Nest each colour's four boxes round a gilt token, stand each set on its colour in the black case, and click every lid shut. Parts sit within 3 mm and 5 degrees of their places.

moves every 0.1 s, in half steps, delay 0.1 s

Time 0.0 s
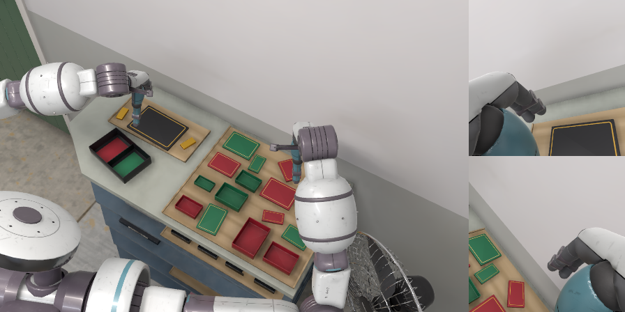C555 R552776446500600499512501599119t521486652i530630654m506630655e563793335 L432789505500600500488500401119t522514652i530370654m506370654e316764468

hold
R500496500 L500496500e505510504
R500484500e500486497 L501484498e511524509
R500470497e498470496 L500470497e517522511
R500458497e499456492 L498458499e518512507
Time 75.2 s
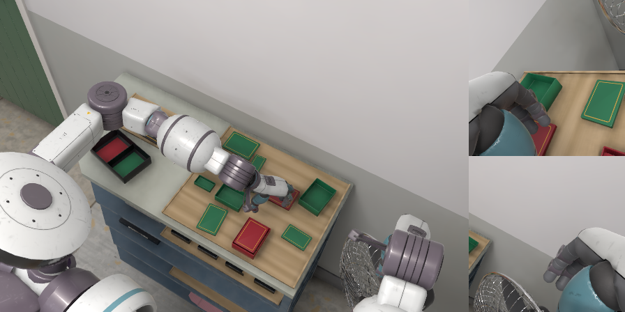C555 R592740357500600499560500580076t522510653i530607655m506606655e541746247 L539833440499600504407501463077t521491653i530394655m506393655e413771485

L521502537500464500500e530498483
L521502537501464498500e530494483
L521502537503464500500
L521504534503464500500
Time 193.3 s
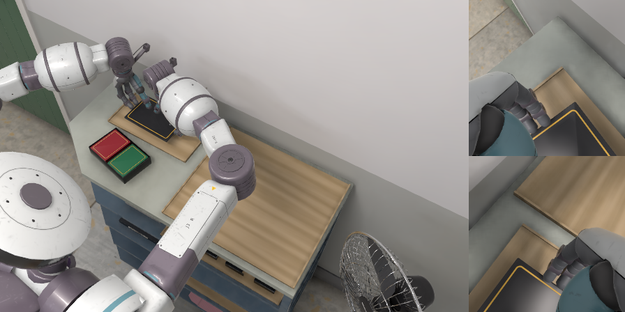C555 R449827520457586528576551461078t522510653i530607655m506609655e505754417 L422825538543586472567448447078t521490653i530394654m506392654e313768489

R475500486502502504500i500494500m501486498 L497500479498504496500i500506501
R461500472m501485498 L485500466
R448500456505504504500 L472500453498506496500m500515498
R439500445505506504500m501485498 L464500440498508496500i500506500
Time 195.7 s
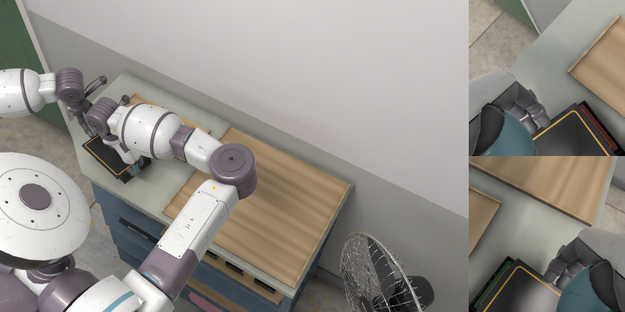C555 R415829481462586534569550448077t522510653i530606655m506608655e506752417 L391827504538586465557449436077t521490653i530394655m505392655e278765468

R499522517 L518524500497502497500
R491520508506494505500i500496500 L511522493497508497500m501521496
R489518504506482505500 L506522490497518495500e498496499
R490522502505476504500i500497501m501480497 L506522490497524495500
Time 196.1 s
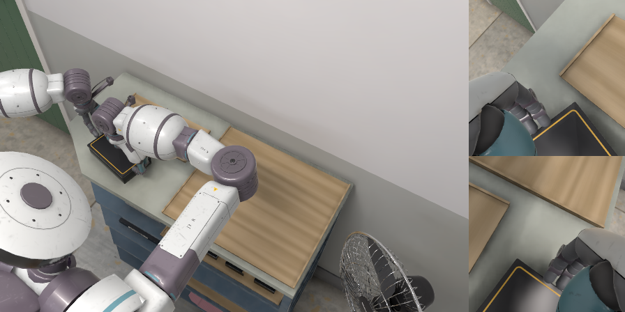C555 R417833483461586533571551451074t522510653i530604654m506605654e507754416 L393832506535586464555449433077t521490653i530394654m506393655e279765469

R489530504503482505500i501499501 L506522492495520496500
R488532508503488508500i501501501m500486498 L509524492494512495500i500505501m501520496
Ri501502501m500489498 L511522491
R488510511505498507500i501498500m500491499 Lm501515497
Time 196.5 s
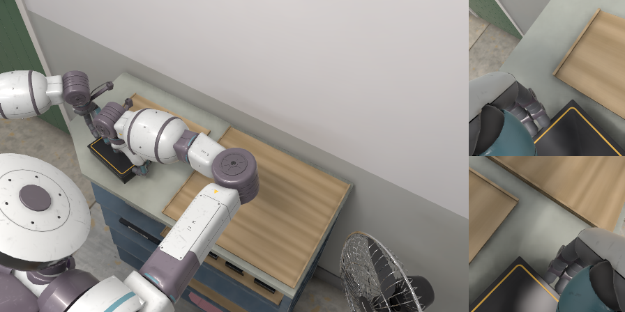C555 R417837482458586527576550459073t522510653i530607655m506599653e508756416 L391834507531587461547450427072t521490653i529397654m506399654e279765468

R488498511i501497500m501492500 L512512486m501513497
R488494511i501496500m501494500 L512506486i501500501m501512497
R489492509m501494500 L513500488i501500501m501511498
R489488509i501493501m500494501 L512498489i501500501
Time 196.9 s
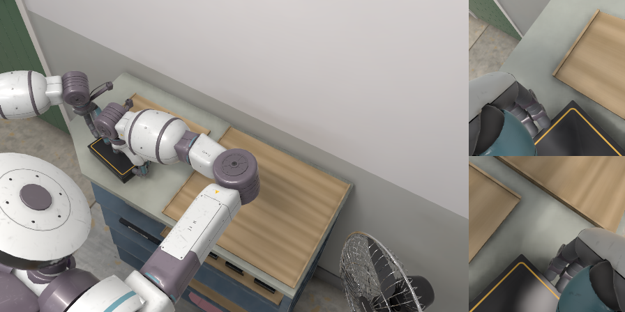C555 R416835482457586528576551460076t522510653i530610654m506602653e508756416 L392833506532587461547450427073t521490653i529395655m506397654e279765468

R491488508 L512496489m501512498
R491490508i500491500m500494500 L511494491m501512498
R492490506i500490500e501492498 L508492491m501501500
R495490503m501497500e501490498 L504492493i501511500m500489502
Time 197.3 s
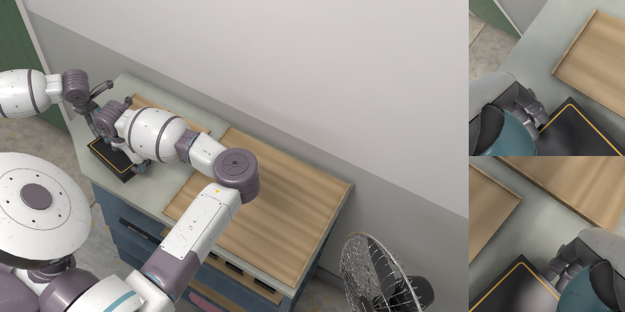C555 R416833483456585528575552460074t522510653i530608655m506601654e508754416 L392831505532586460547449428074t521490653i529385655m506407652e279765468

R491492498i500492500m501499500 L499494489i501514500m499488502
R487496494i500492500m501500500 L496498486i501516500
R484498491m500501500 L495498485i501518500
R485502493i500491500m500501500 L497500485i501519500
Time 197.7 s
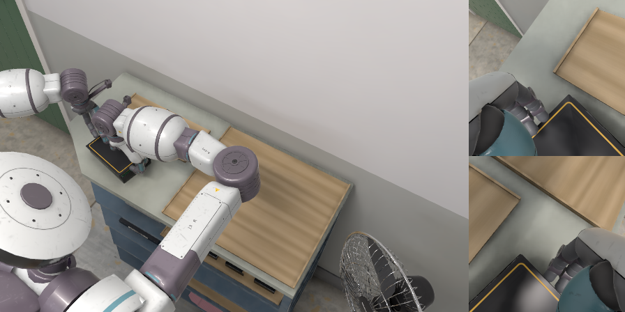C555 R414831481456585529575552460075t522510653i530608655m506602654e508753416 L391830504532585459547448428080t521490653i530385654m506395655e277764467

Rm500502500 L500502487i501520500m500499500
Ri501490500 Li501521500
Ri501489500m500501500 Li500522500
R493500505i501488500m500501500 Li500522500
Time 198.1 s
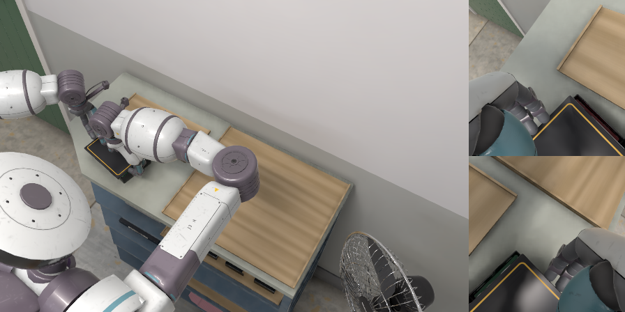C555 R414832480457585529575552460077t522510653i530609654m506605654e508753416 L390830503532586459547448428079t521490653i531388654m506394655e276764466

Ri501487500 Li500522499
Ri501486500m500501500 Li500522499
R495502506i501485500 L510500495i500522499
R499502510i501484500 L514502499i500523499
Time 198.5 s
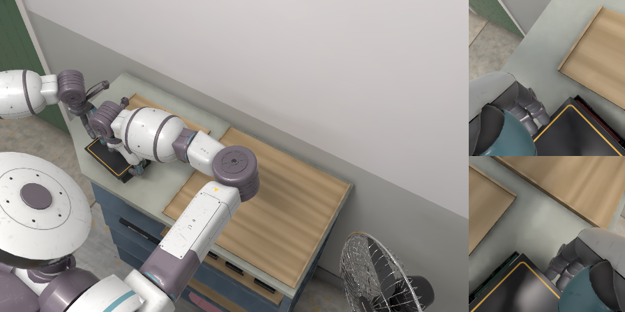C555 R414832480457586528575552459078t522510653i530610654m506606654e508753416 L390830503532586460547448428078t521490653i530391654m506394655e276764466

R503502515i501483500 L519504503i501523499
R504504517i501482500m500500501 L517504504
R503506515 L517506501i501523498
R498510512i501481500 L514512499i501523498
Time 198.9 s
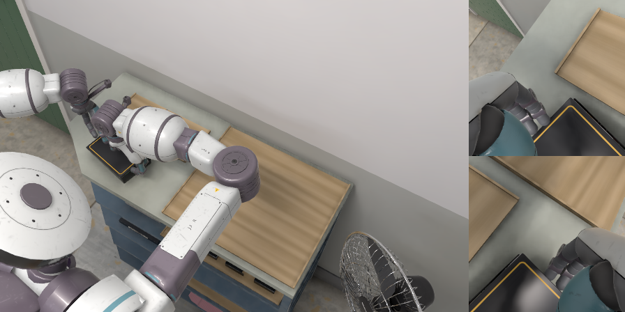C555 R416832482457586528575552459078t522510653i530610654m506607655e508754416 L391831505532586460547449428077t521490653i530392655m506394655e278765468

R495512509503500503500m500499500 L512514495497502497500i501523498
R492510509503508503500i500480500 L512510492498494496500i501523498
R492504509503516503500i500480499m500499499 L513504490498486496500
R491500511505518504500i500479499 L513502490497484495500i500523498
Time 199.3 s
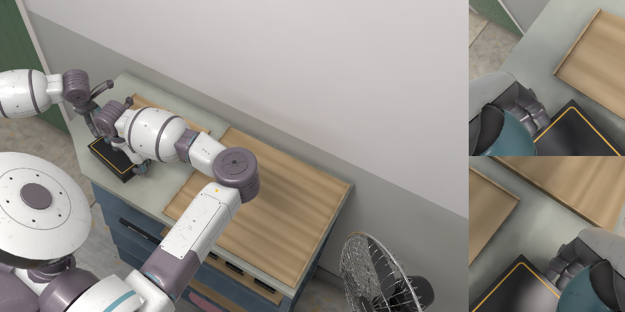C555 R416834483459586530573551455078t522510653i530609654m506607655e507755416 L392832506534586462551449430077t521490653i530394654m506393655e279765469

R491500511505516504500 L512502492495486496500
Ri500479499 L512502492495492496500
R491500508 L511502491m500503500
R491496508m500498500 L509498489
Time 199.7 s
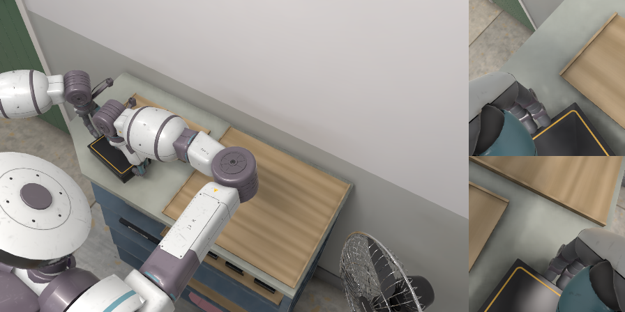C555 R417834484462586535568551448078t522510653i530608654m506608654e507755416 L393832507538586466558449436077t521490653i530394654m505391655e280766469

R489490507i500479499 L509492489m501504500
R489482507m500497500 L511484491
R489476507 L511478491m501505499
R492472506i500478499 L512474489
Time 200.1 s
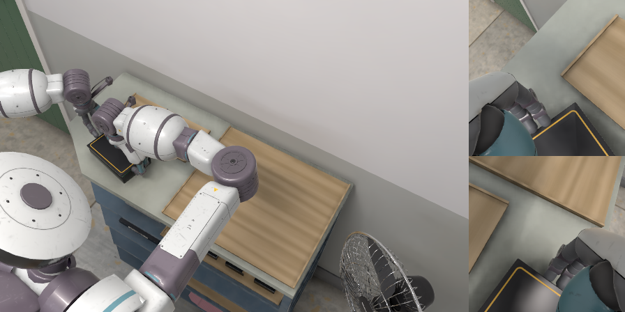C555 R417831484462586535569551448077t522510653i530607654m506607654e507753416 L393830507538586466558449436078t521490653i530394654m506391655e279765469

R491474508 L512476489m500506499
R489486507m500497500 L511486491
Lm500507499
Ri500478499
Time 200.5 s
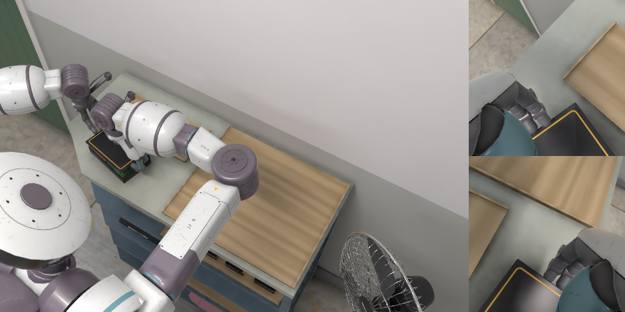C555 R417827483462586534569551448077t522510653i530607654m506607654e507751416 L393825506538586466558449436077t521490653i530394654m506391654e279765469

Lm501508499
R486500504 L507502485
R477500493 L498502475i499523498
R467500483m500497501 L489502464m501509499
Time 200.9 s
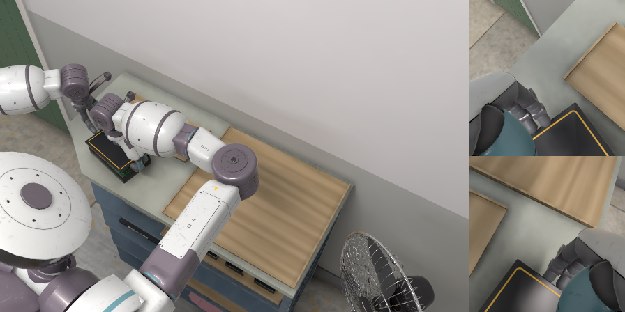C555 R416827482462586534569551448076t522510653i530607655m506606654e507751416 L392826505537586466558449436077t521490653i530394655m506392654e278764468

R466500479 L487502460i499522499
R469500484 L490502465
R480500496m500497500 L501502477m501509499
R488502505
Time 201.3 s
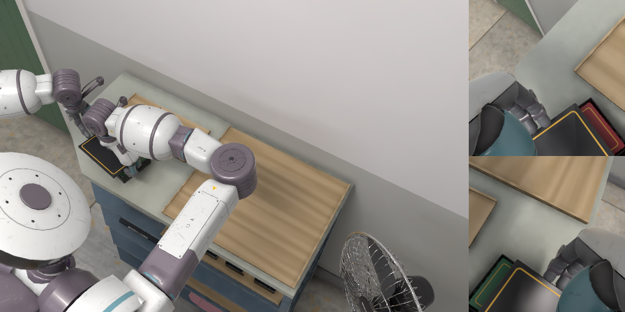C555 R412827477462586535569551448076t522510653i530606655m506606655e506751417 L387825500538586466558450436077t521490653i530395655m506392655e274763464

Lm501510499
Ri500478499 L512504489
Li500521498
Lm501511499
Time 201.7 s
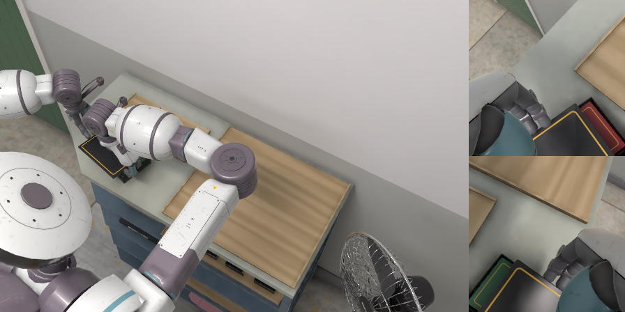C555 R412827477462586534569551448076t522510653i530607655m506606655e506751417 L388826501537586466558450436077t521490653i530395655m506392655e274763464

Rm501497499
Li500520498
Ri500477498
R495504515 L520504496
R506506526 L530508508m501511498
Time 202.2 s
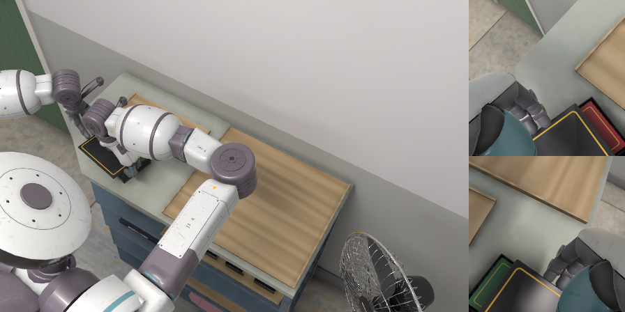C555 R412827478462586534569551448076t522510653i530606655m506606654e506751417 L388826501537586466558450436076t521490653i530395655m506393655e275763464

R513512534e505502497 L537514516
R516516537505500504500m500498500e504510498 L540518518i500519497
R508518531e504512498 L532520512m501511498
R497520519e503518500 L523522498497504495500i500518498
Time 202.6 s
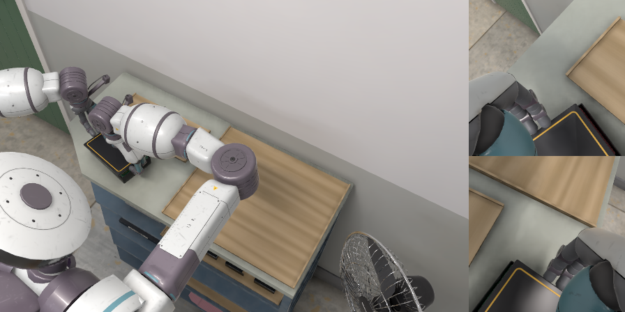C555 R417830483463586534569551448076t522510653i530606655m506606654e507752416 L393828506537586465558449436076t521490653i530396654m506393654e280765469

R489520509505492504500i500478498e503518500 L513522490497508495500i500517498
R486522504505486504500e504514498 L510522488497516495500i500517499m501511499
R488518505505480504500m500498501 L509520489495522493500
R489518504503476505500 L508520488494524495500i500517499
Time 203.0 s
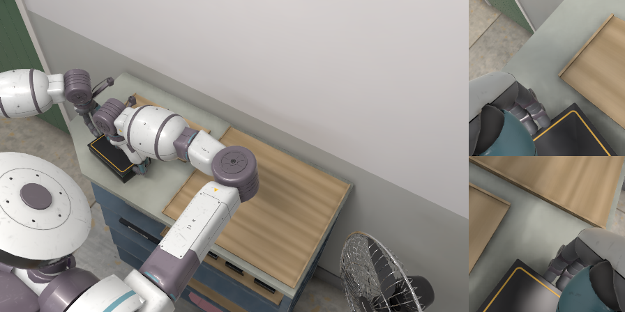C555 R417834483461586532572551452075t522510653i530606655m506605654e508754416 L393832507535586464554450432076t521490653i530395654m506394654e280766469

R489520504503482505500 L509522487494520495500
R489520507505490504500m499500500 L513526488i500516499
R489516509m500502500 L513526488494506495500i501515500m500506499
L513524485i502513500
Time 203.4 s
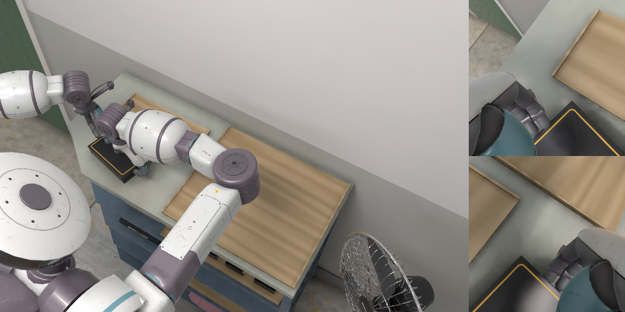C555 R417837482458586528576551459074t522510653i529604654m506604655e508756416 L392834507531587462548451427072t521490653i528398654m506399654e279766469

R488504511i501481499 L514518483i502511501m500502500
R488496511 L516510485m500501500
R488490511i501482500 L514504486i502510501m500501500
R488486511 L513500488m500501500
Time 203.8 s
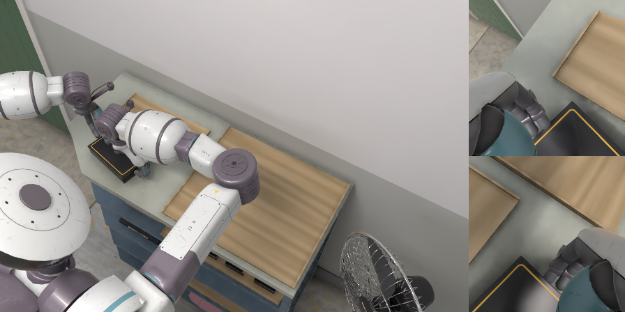C555 R417836482458586528576550459075t522510653i529605654m506606655e508755416 L392833507531587462548451427073t521490653i529396655m506397654e279766469

R489486509i502481499 L513498488i502511500m500501500
R491488508 L512496489
R491490508 L511494491i502514500
R489488507 L509490492
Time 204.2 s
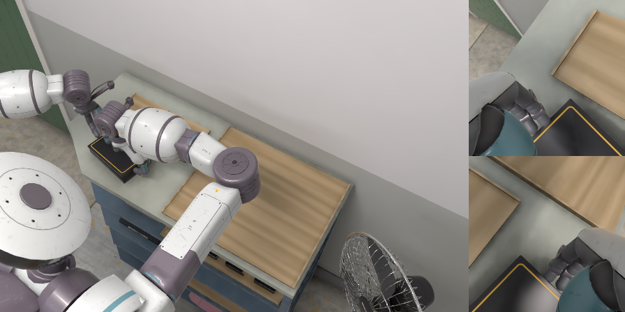C555 R417833483458586528576551459076t522510653i530606655m506606655e508754416 L392832506531586460547450428078t521490653i529391655m506392655e279766469

R487490502 L508492488i502517499
R486494498 L501494483i502520499m500499500
R483498496i500482499 L498498480i502522499m500497500
R481500494i500483499 L498500480i501523499
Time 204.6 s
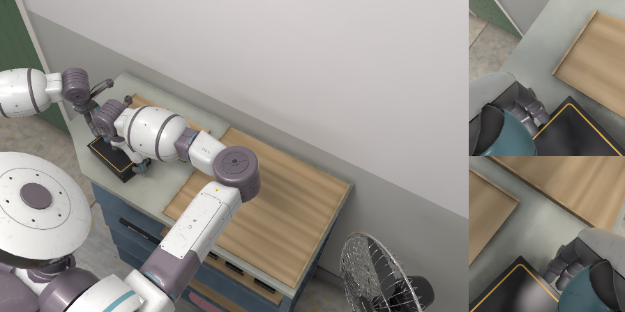C555 R416832482457586529575551459075t522510653i531604655m506606655e508753416 L392830505531586460547449428078t521490653i530387655m506396654e278765467

R484502497 L500502484i501525499
R489502501 L505502488i500526498
Ri500484499 Li500526498
Li500527498
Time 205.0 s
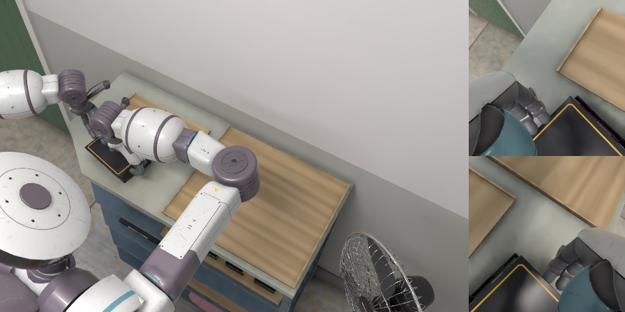C555 R415832480457586529576551459075t522510653i530605655m506606655e508753416 L390830504532586460547449428078t521490653i531389654m506394654e277765467

hold
Li500527498
R491502508i501484500
R491506508 L509506489i500528497
R492508506 L509508492i500528497
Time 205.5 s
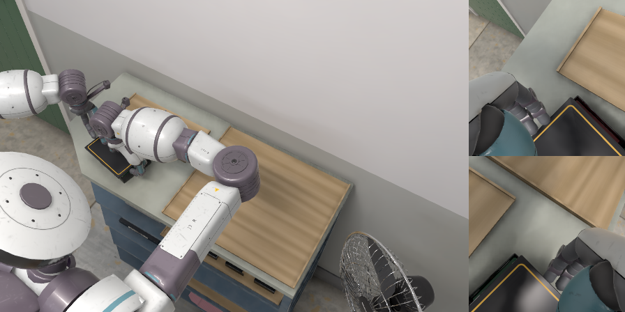C555 R415832480458586529576551459076t522510653i530607655m506606655e508753416 L390830504532586460547449428077t521490653i530391654m506394654e277765467

R493508505 L508508494i500528497
R496504502503500505500 L505506494495502496500i500528497
R497502500505506504500 L505506494497496495500
R499502502503510503500i501482499 L505504497497490495500
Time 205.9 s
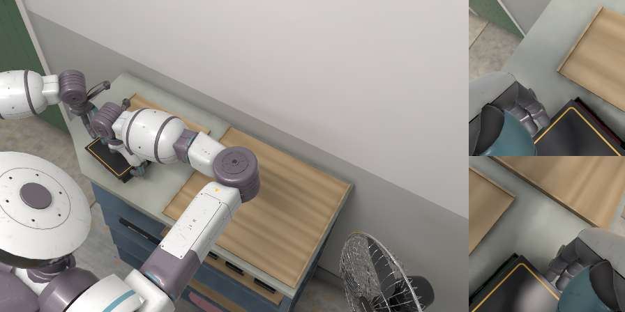C555 R415833480457586529574552458076t522510653i530607655m506606655e509754415 L390832504532586460548449429075t521490653i530397654m506394654e277765466

R500502503503512503500i500482499 L504502498497488497500
R499500504503514503500 L505502497497488497500i501519498
R498500506503512503500i500485499 L510502495497490497500i500516498
R494500508503508503500i500487499 L511502493497494497500i500513499
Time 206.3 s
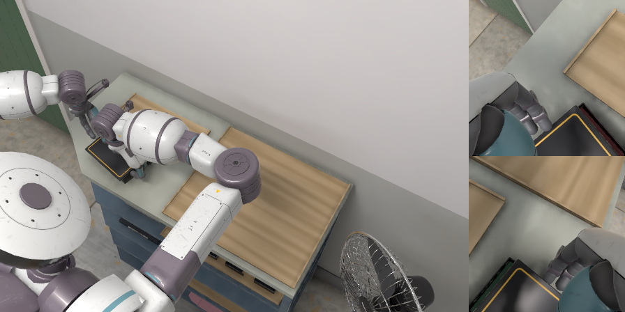C555 R416833479461585534570552450074t522510653i530603655m506606655e509754415 L390832505537586464555449434072t521490653i530402654m506394654e277765466

R492500509 L511502491i500512499
R488500511i500488499 L513500488i500511499
R487500512i500488499 L514500486498502496500i500511499
R487500512i500488499 L514500486i500513499
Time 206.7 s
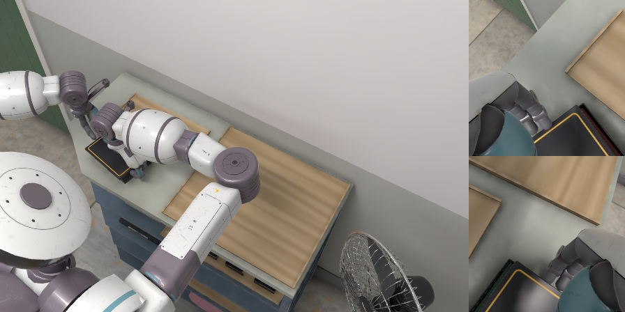C555 R416833480462585535568552448076t522510653i530605655m506606655e508755416 L391832504538586465557449436075t521490653i530396655m506394654e277765467

R487500510m500500499 L513502488i500514499
Rm500499499
Li499516499
R492498506i500484500m500497500 L511500491m500504500
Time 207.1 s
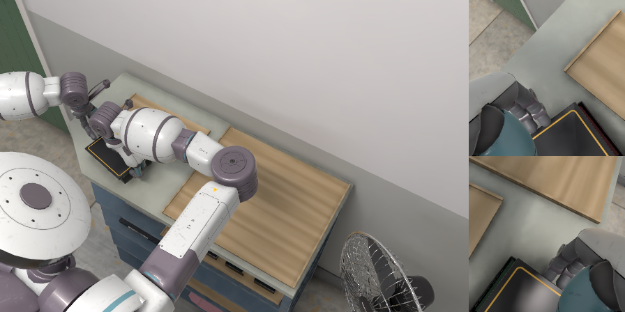C555 R415833481462586535568551448078t522510653i530608654m506608654e507754417 L391832504538586465557449436078t521490653i530393655m506391654e277766467

R492494506i500483500 L511496491m500505500e503494503
R492488506m500496500 L511488491i500517499e503490503
R492480506 L509480492m501506500
R492474506i500482500m499495500 L508474491m501507500
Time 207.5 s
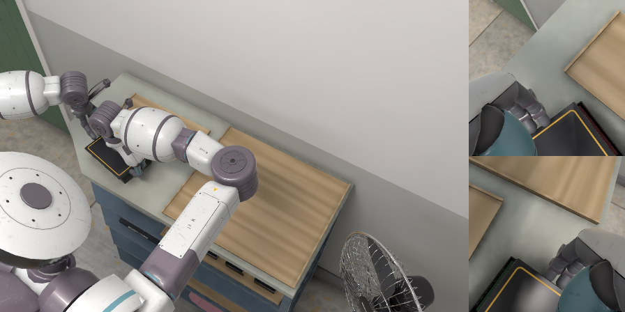C555 R415831481462586535568551448078t522510653i530608654m506608654e507753416 L391830504538586465557449436078t521490653i530393655m505390655e277764467

R489470507i500482500 L509472489i500518499m501508500
R489478507m500495500 L511480491
R489490507 Lm501509499
Ri500481499
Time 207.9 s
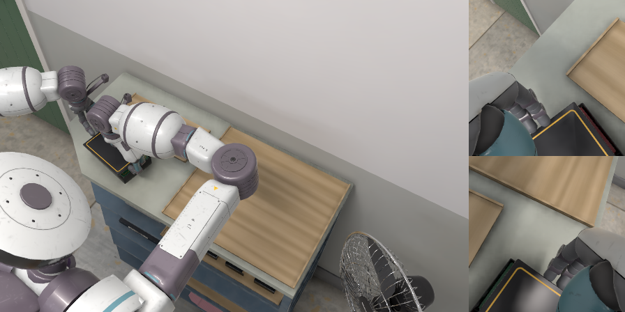C555 R415826481462586535569551448078t522510653i530608655m505608655e507751416 L391825504537586465557449436078t521490653i530393655m505391655e277763467

L511500491m501510499
Rm500495499 L511500491
Ri500481499m500495499 Lm501511499
R491500508m500495499 Li500519498
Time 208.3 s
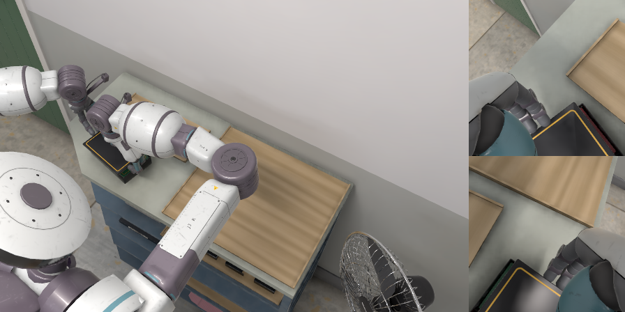C555 R415826481463586535569551448077t522510653i530607654m506607654e507751416 L391825504537586465557449436078t521490653i530393655m505391655e277763467

R499502517 L517502499m501512498
R509502529503496505500m500495500 L528502511495500496500
R524502546503494505500i500481500 L542504525495498496500m501512499
R537504561505492504500e505502497 L553506537497496495500
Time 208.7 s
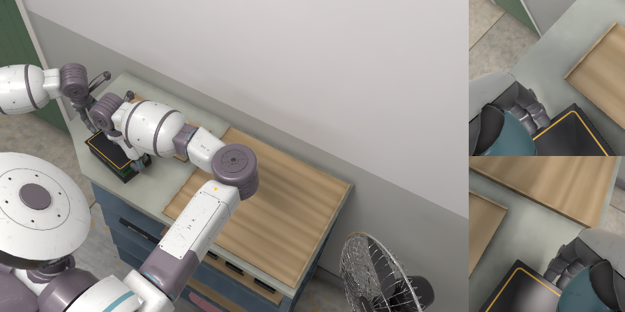C555 R419826485462586534569551449077t522510653i530607654m505607654e508751416 L394825508538586466559449437076t521490653i530395654m506393654e281764470

R545504570505490504500 L562506545497494495500
R547502574505490504500i500480499 L563504549497494495500
R549504576505490504500m501494500 L567504551497494495500i500516499m501512499
R550504577505490504500 L568504553497494495500
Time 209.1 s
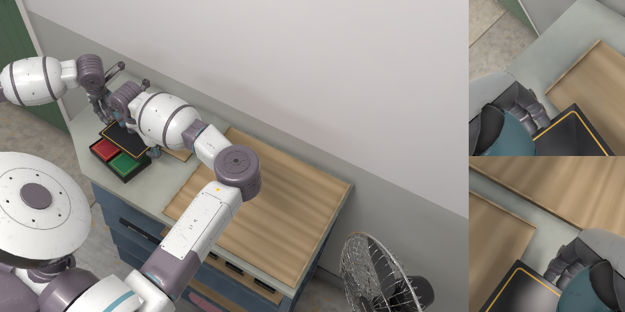C555 R431827499460586531573551454077t522510653i530607655m506606655e509752415 L405825521540586468562449441076t521490653i530395654m506393654e293767479

R550504577505490504500 L568504553497494495500e563504538
R549504576505490504500m500495499 L567504551500492494500
R544512572505490504500 L565512547500492494500i500515500
R536526565505490504500 L562526542498494493500
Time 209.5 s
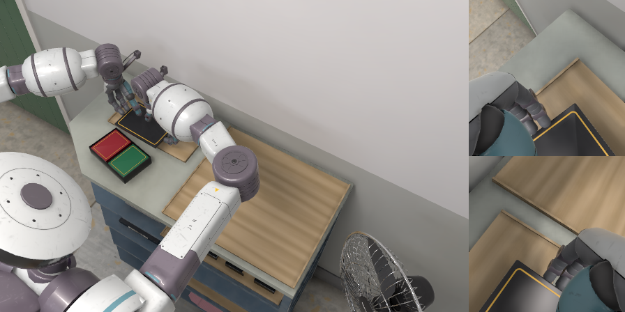C555 R444828514458586528575551458076t522510653i530606655m506606654e507754417 L417827533542586471566449445075t521490653i530396655m506394654e307768487

R521540547 L546540529i500514500
R504550527 L529548509500500494500
R490546512 L517544496m502512499
R483532504505498504500 L513530490i500513499
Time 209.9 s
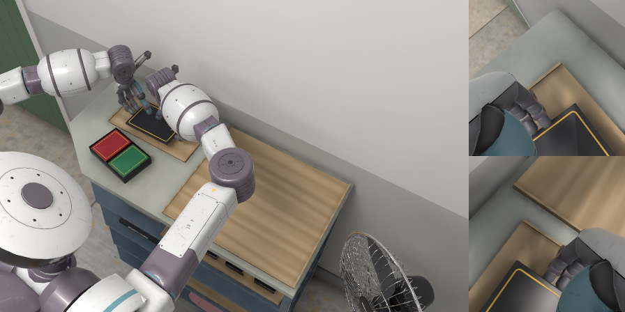C555 R449837520457586527576551460075t522510653i530606655m506605654e505760418 L421836539542586472568449447076t521490653i530396655m506394655e312772489

R485522503m500497500 L513522490
R486520504 L515518492
R489514504i500482498 L514512493497502495500i500512499
R490508502 L510506495m500511498
